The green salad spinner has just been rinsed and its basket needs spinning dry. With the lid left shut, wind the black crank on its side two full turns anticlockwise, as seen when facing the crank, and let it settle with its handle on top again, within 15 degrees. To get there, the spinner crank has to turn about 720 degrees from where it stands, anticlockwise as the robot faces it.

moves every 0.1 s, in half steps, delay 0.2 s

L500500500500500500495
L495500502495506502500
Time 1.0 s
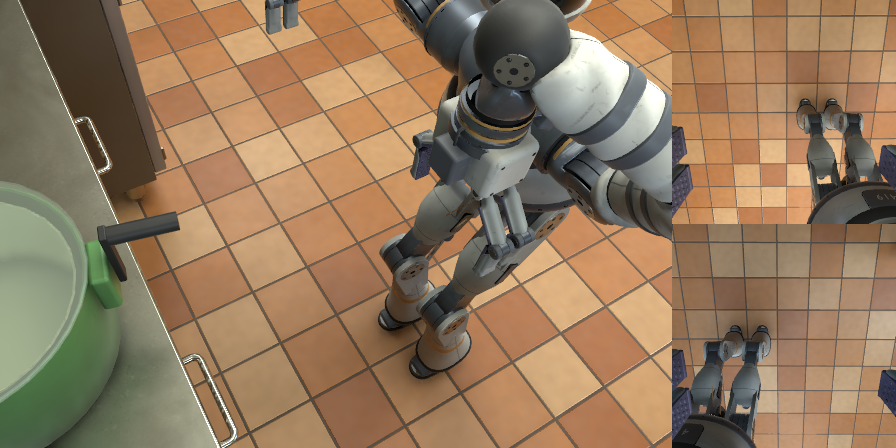C556 R482633435500600500450500587120e502605493 L541630342500600500450500586120e598605328

L485500504489516504489
L473500510481524507500
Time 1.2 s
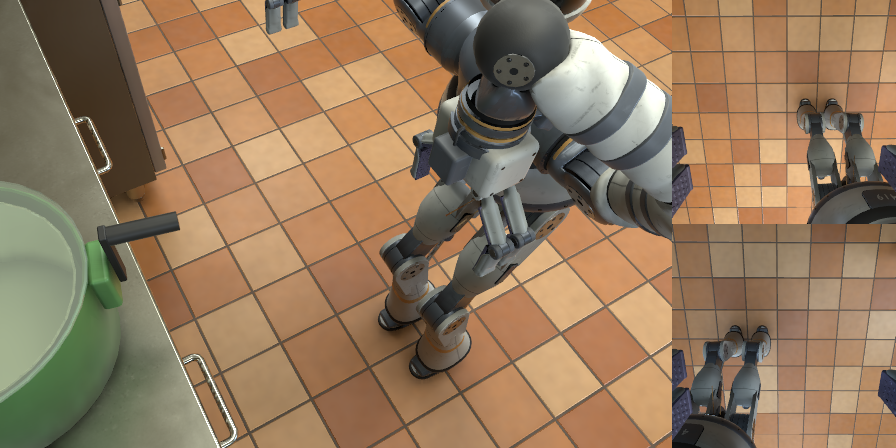C556 R482633435500600500450500587120e502605493 L540630342499600499451501587119e598605328

L464502512479528508494
L460500515478528510500
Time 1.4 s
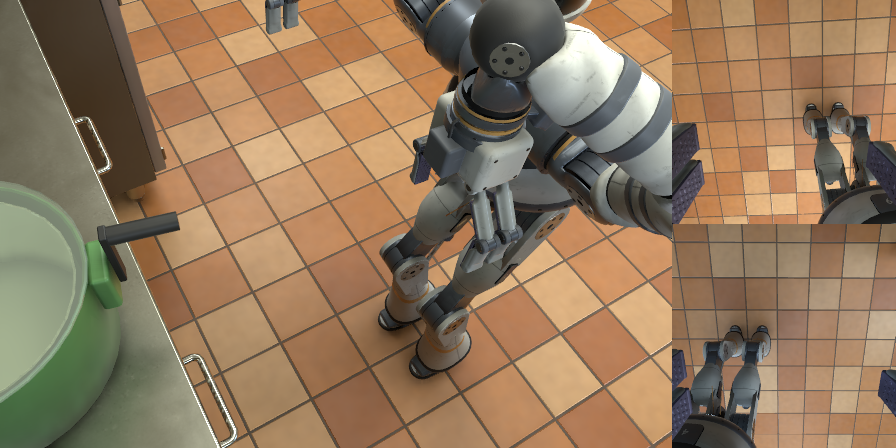C556 R482633435500600500450500587120e502605493 L539629342498600495456503590109e597605329

L458500516478530510494
L458500514476530509500
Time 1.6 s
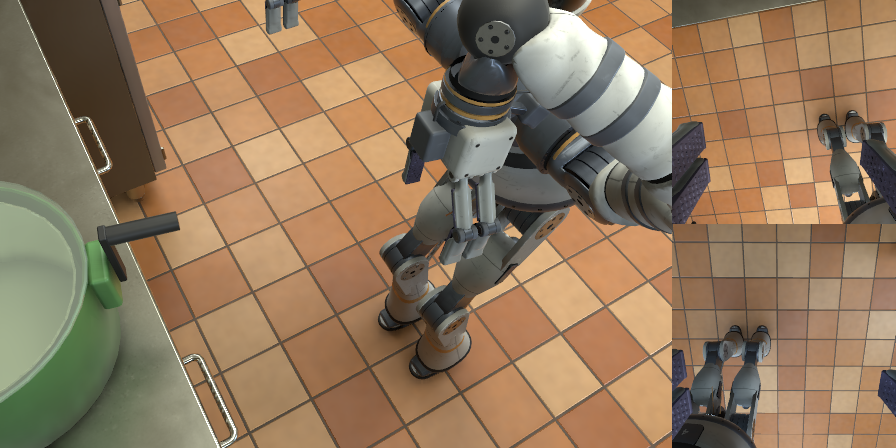C556 R482633435500600500450500587120e502605493 L535630344494599487466510593103e596603330

L457500513476530509495
L457500513478530510500
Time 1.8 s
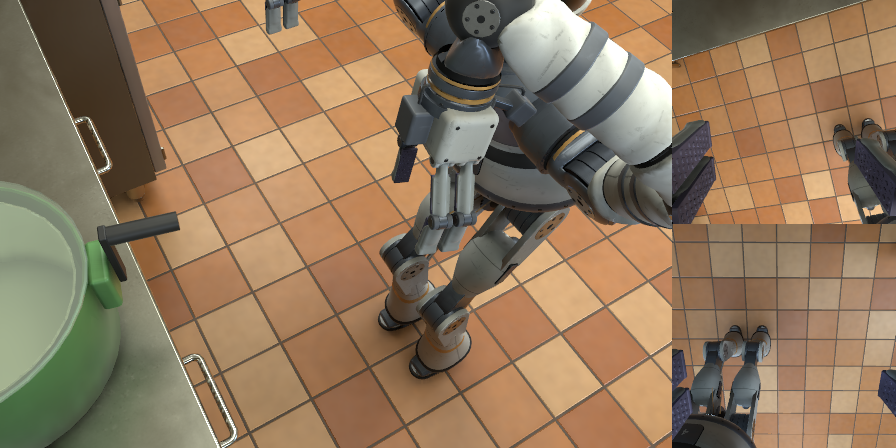C556 R482633435500600500450500587120e502605493 L530630345489597480475517596096e594602332

L457500513477530512494e483498508
L457500513477530512500
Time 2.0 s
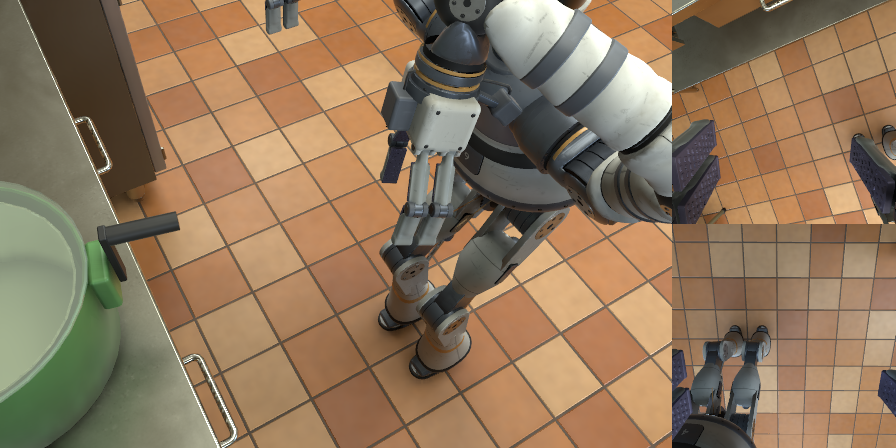C556 R482633435500600500450500587120e502605493 L525630347483594472488526596091e591601335

L457500511478530510494
L457500511478530510500e483502503
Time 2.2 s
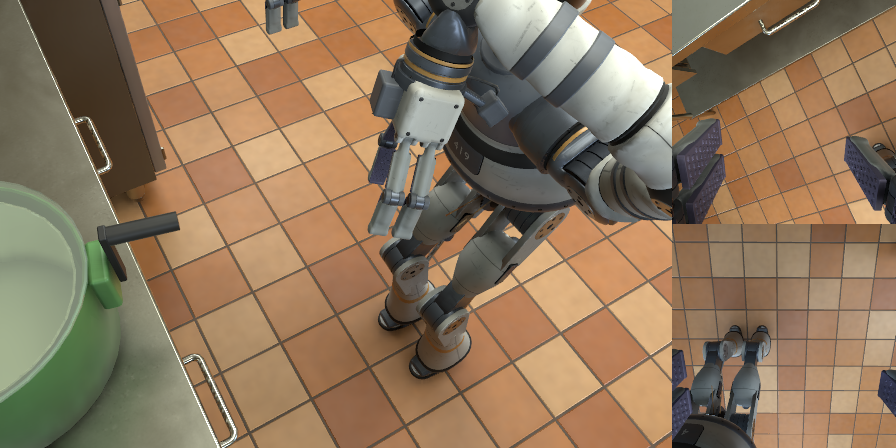C556 R482633435500600500450500587120e502605493 L521630348477592468495532595084e590601335

L456500511478530510494e477510496
L456498511478530510500e478512495
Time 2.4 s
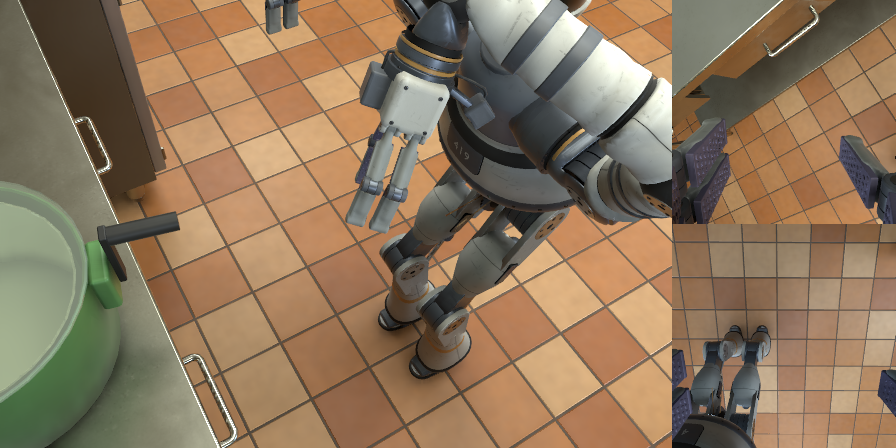C556 R482633435500600500450500587120e502605493 L517630349471588463504539592078e588600336

L456500511478530510494
L456500511478530510500e484508497
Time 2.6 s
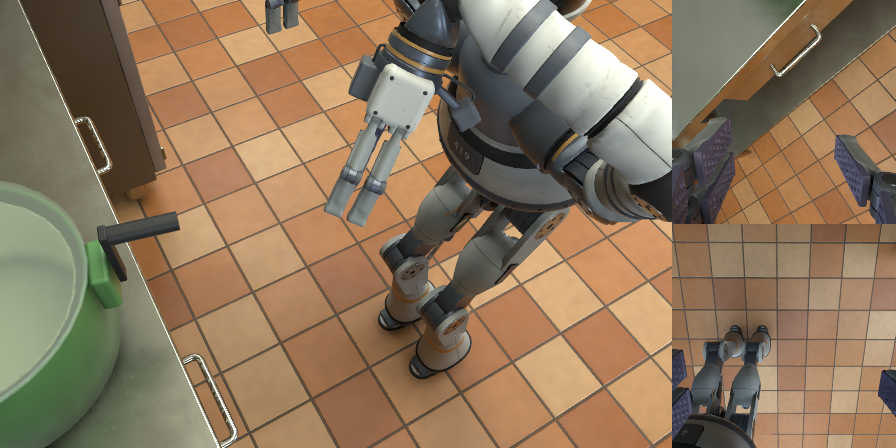C556 R482633435500600500450500587120e502605493 L511630351462583459514549586071e584602336

L456500509478530510495e480516491
L455500508478530510500e481518489
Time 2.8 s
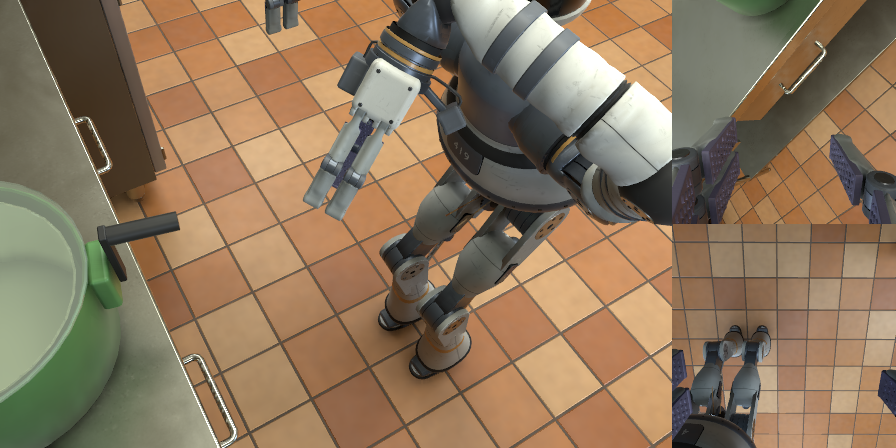C556 R482633435500600500450500587120e502605493 L507630352457580457520554582065e584602336

L455500508478530510500e486514492
L455498506477530512500e490510493
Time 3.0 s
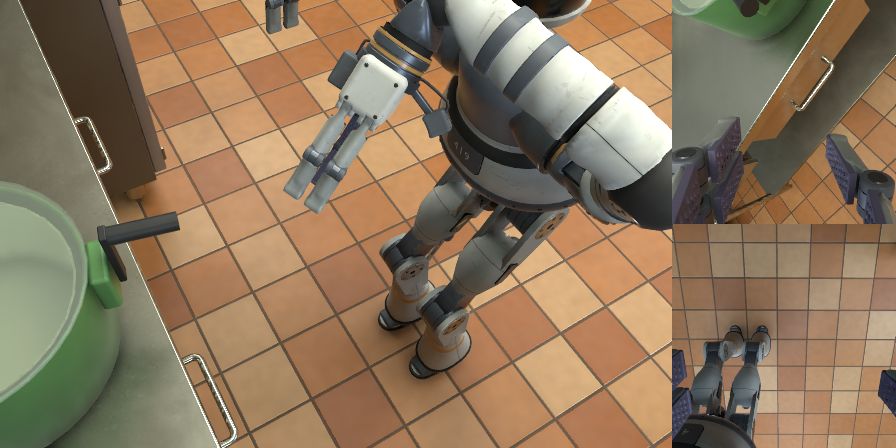C556 R482634435500600500450500587120e502605493 L501630353448574456528563573060e580605335

L455498506477530512500
L454500503478530510500
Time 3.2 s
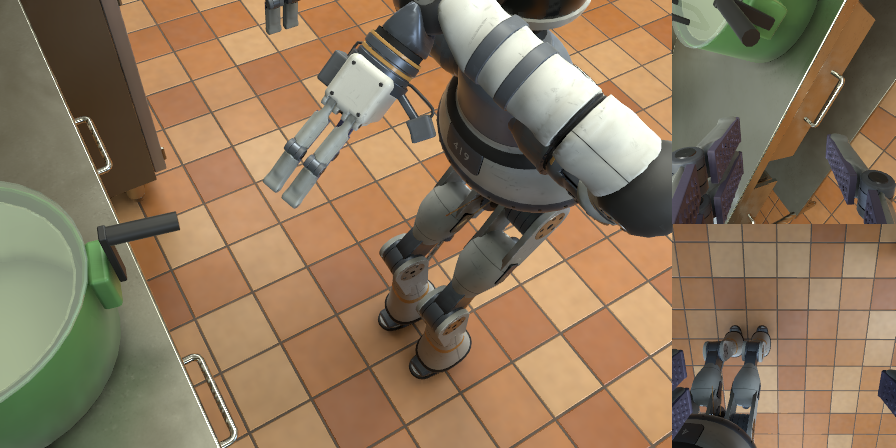C556 R482633435500600500450500587120e502605493 L498629353443569456532568566060e580605335

L454500503476530509500
L455498502478530510500
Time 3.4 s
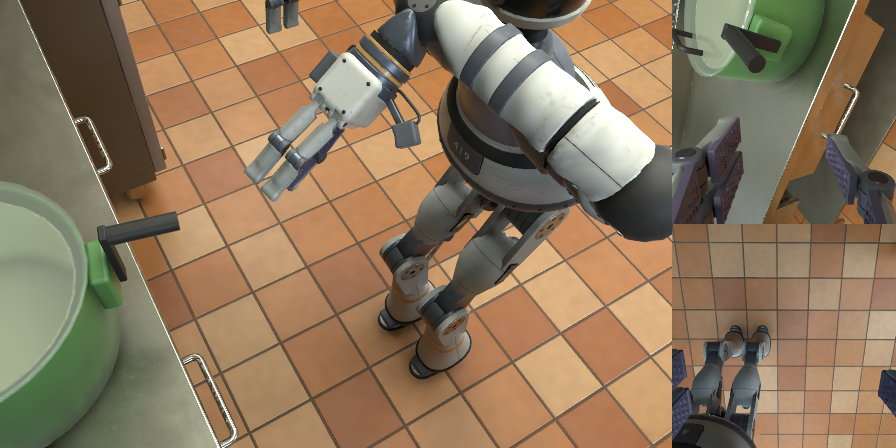C556 R482633435500600500450500587120e502605493 L492629354434562458537576554060e579606334

L455498502478530510500
L456498500478530510500
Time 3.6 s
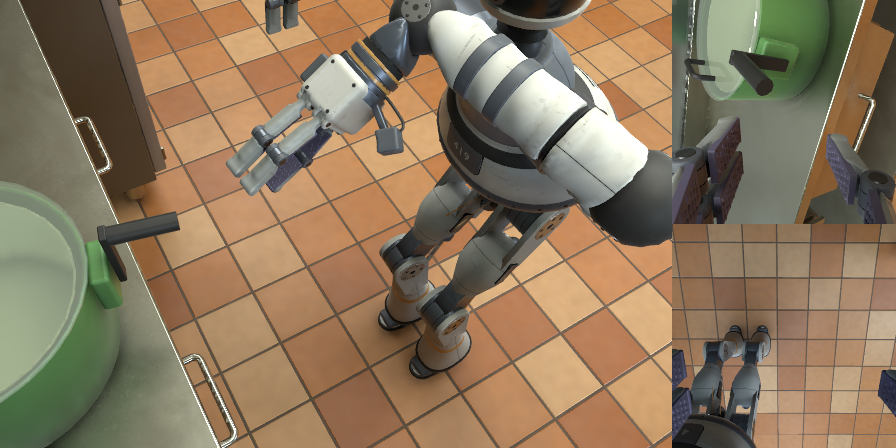C556 R482633435500600500450500587120e502605493 L487629354428557460540581543060e578608333

L456500500478530510500e493522481
L461500498478528510500e497524479
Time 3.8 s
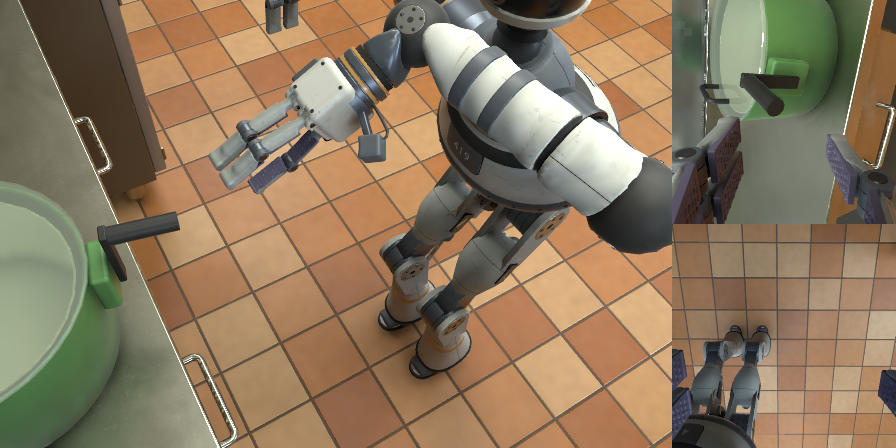C556 R482633435500600500450500587120e502605493 L482629355422551464541585532060e577609331

L470500497482524510500
L482500496489516506500
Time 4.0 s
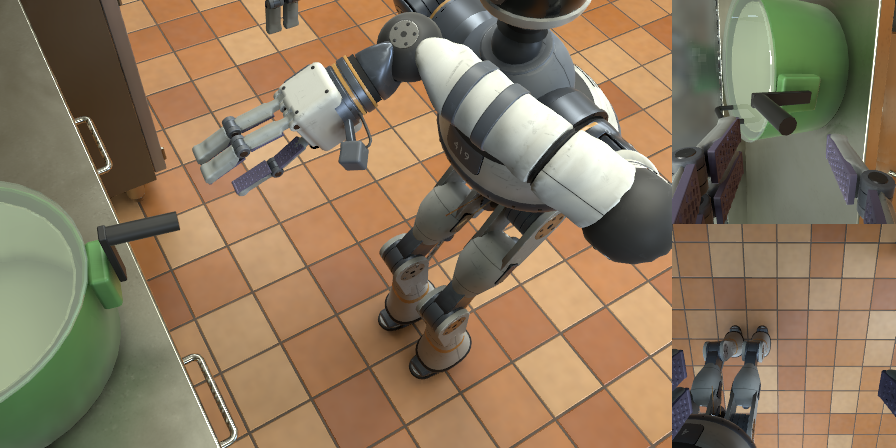C556 R482633435500600500450500587120e502605493 L478629355417546468541589521060e577611329

L492500498495508502500
hold
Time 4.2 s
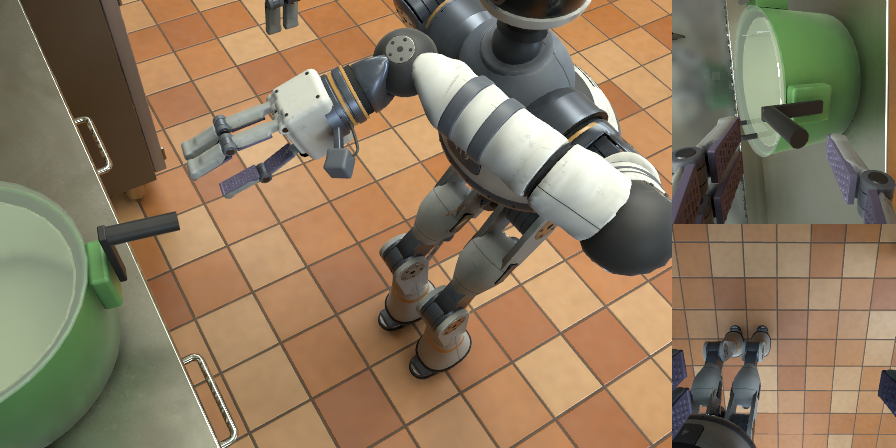C556 R482633435500600500450500587120e502605493 L476629354414543471540590514060e577613328

hold
L496500498
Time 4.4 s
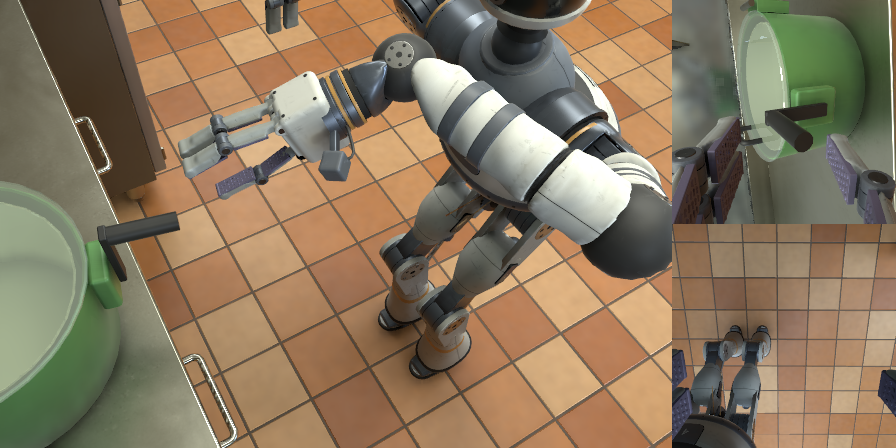C556 R482633435500600500450500587120e502605493 L476629354414543472541591513060e577613328

L468504492
L439508485501500503500
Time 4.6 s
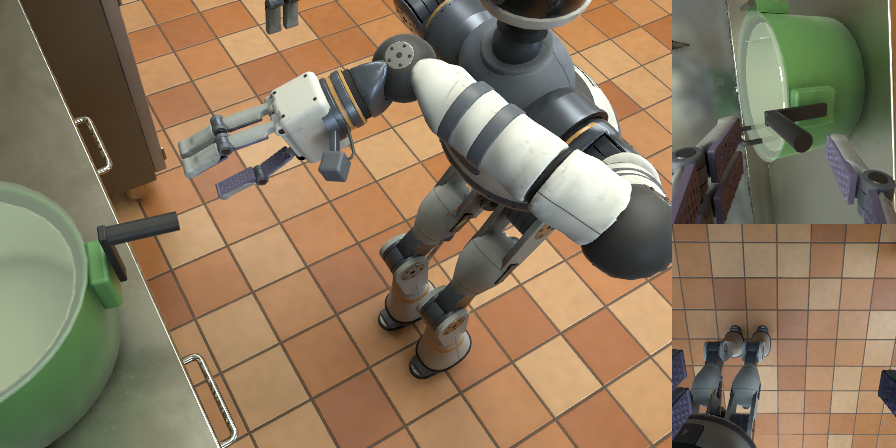C556 R482633435500600500450500587120e502605493 L475629354414542472540591513060e577613328

L426506479
L431502477e456518515
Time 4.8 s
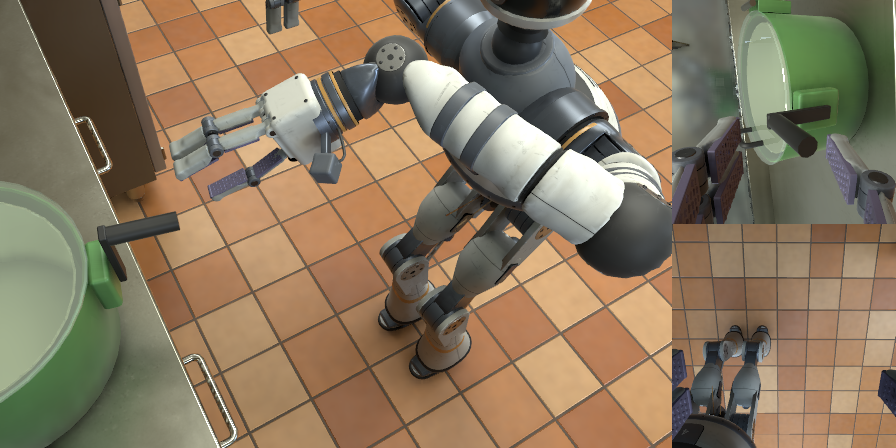C556 R482633435500600500450500587120e502605493 L469630353414542472540591513060e573614329

L449496477
L466494478
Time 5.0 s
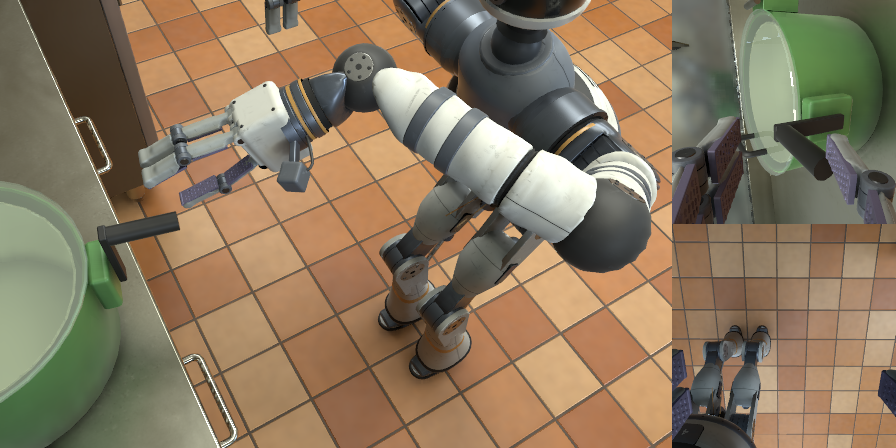C556 R482633435500600500450500587120e502605493 L464630351414542472540591513060e571615330

L487492481
L500490480
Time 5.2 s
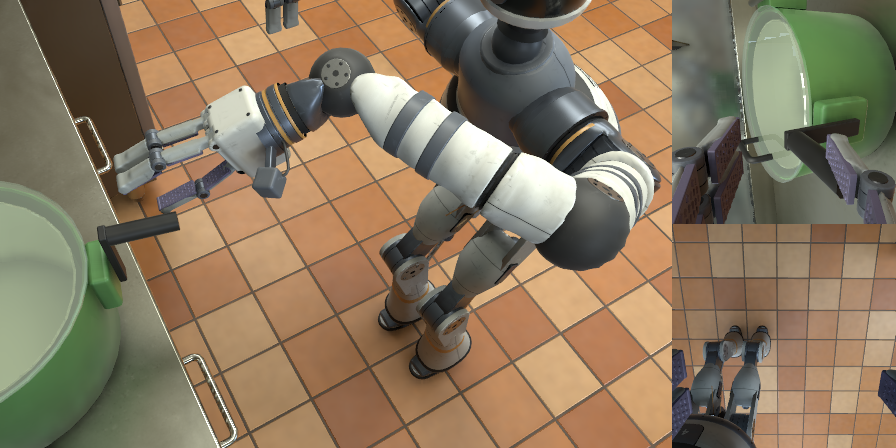C556 R482633435500600500450500587120e502605493 L458630348414542472540591513060e566617332

L508490473
L511492466
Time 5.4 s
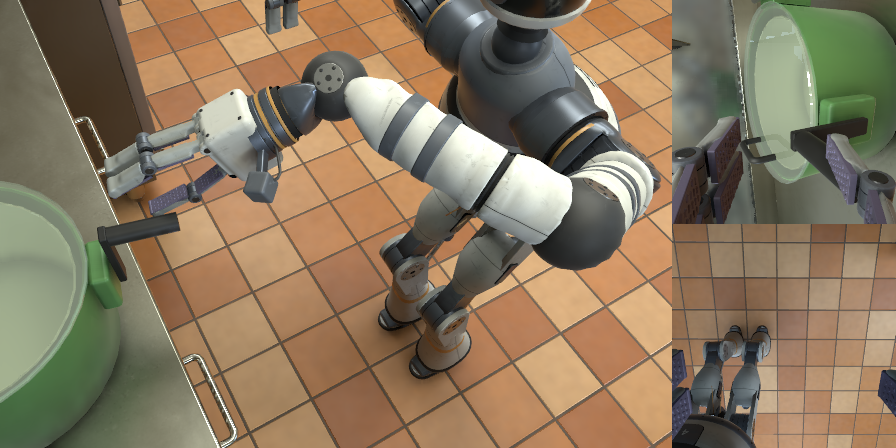C556 R482633435500600500450500587120e502605493 L458629347414542473540591513060e567617332

L515500458
L515508452
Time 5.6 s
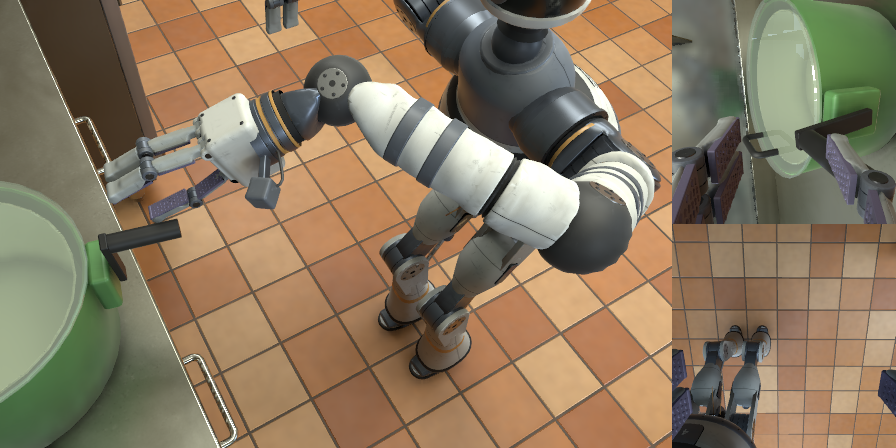C556 R482633435500600500450500587120e502605493 L459628343413542472540591513060e568617330

L519520445e524524467
L519532438
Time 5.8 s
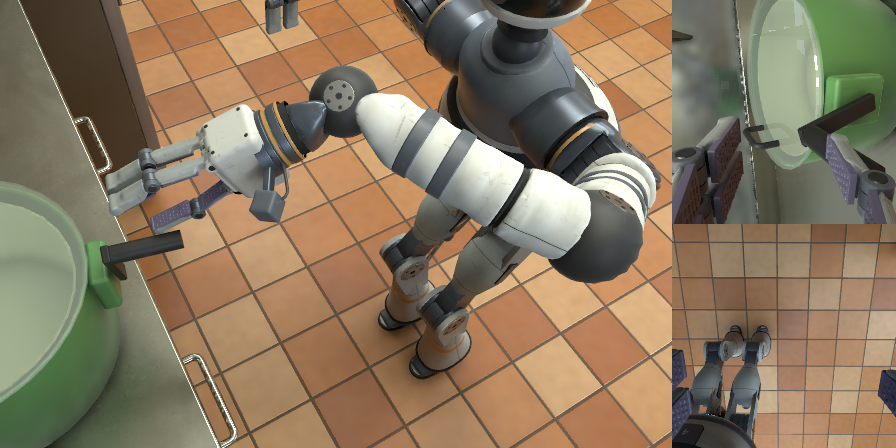C556 R482633435500600500450500587120e502605493 L460628340413542473539591513060e570617329

L519552438
L518568440
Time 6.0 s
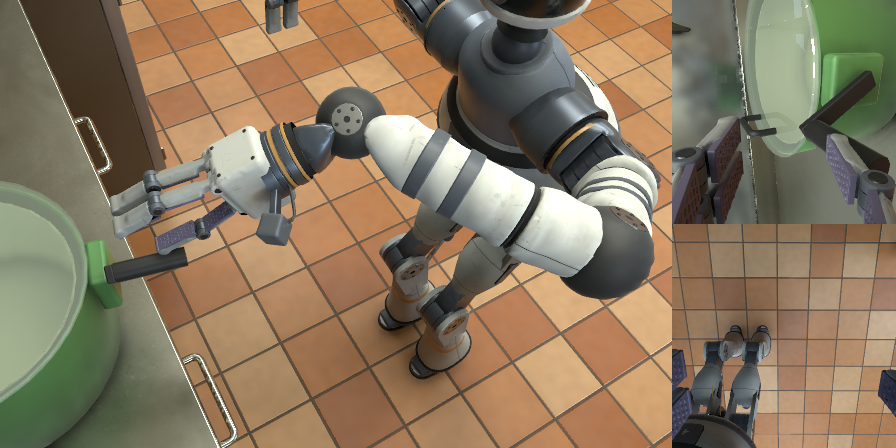C556 R482634435500600500450500587120e502605493 L463631333413541472539591513059e574621324

L514584454
L510590469e513546471
